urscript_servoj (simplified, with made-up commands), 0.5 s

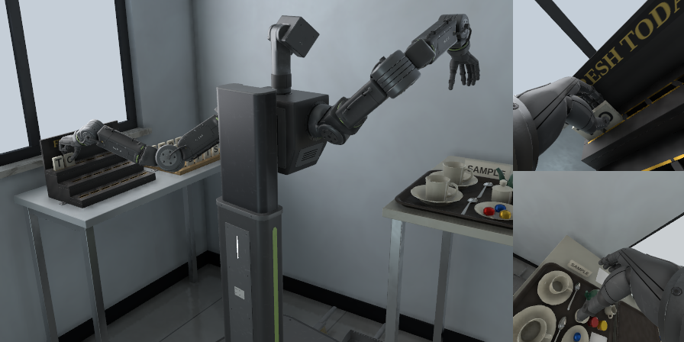R joints 33 131 -11 103 129 -69 3, 359 -439 420, 0 0 -100, 100 0 0, 81, tips 13 -10 103, 18 89 104, 3 90 105, -11 90 102, -24 88 86. L joints -49 22 134 66 47 -55 -24, -340 732 131, -9 43 -90, 20 -88 -44, 19, tips 12 -23 104, 20 -55 106, 6 -55 105, -8 -36 49, -19 -35 44. Torso joints 676. Base. Camera -1222 -1163 713, 67 67 -32, 70 -71 -3
right: servoj([0.5716, 2.2869, -0.1890, 1.8054, 2.2523, -1.2030, 0.0599])
right: rq_move(0)
right: set_thumb([0.013, -0.010, 0.103])
right: set_index([0.018, 0.089, 0.104])
right: set_middle([0.003, 0.090, 0.105])
right: set_ring([-0.011, 0.090, 0.102])
right: set_little([-0.024, 0.088, 0.086])
left: servoj([-0.8607, 0.3907, 2.3468, 1.1601, 0.8248, -0.9629, -0.4157])
left: rq_move(194)
left: set_thumb([0.012, -0.023, 0.104])
left: set_index([0.020, -0.055, 0.106])
left: set_middle([0.006, -0.055, 0.105])
left: set_ring([-0.008, -0.036, 0.049])
left: set_little([-0.019, -0.035, 0.044])
set_torso([0.676])
set_base([0.000, 0.000, 0.0000])

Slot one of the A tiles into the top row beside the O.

right: servoj([0.5732, 2.2862, -0.1916, 1.8085, 2.2507, -1.2008, 0.0609])
left: servoj([-0.7046, 0.3961, 2.2053, 1.5268, 0.5776, -1.1080, -0.1138])
left: rq_move(191)
left: set_thumb([0.013, -0.023, 0.105])
left: set_index([0.020, -0.056, 0.106])
left: set_middle([0.006, -0.056, 0.105])
left: set_ring([-0.008, -0.033, 0.053])
left: set_little([-0.018, -0.033, 0.049])
set_torso([0.677])
set_base([0.000, 0.000, -0.0003])
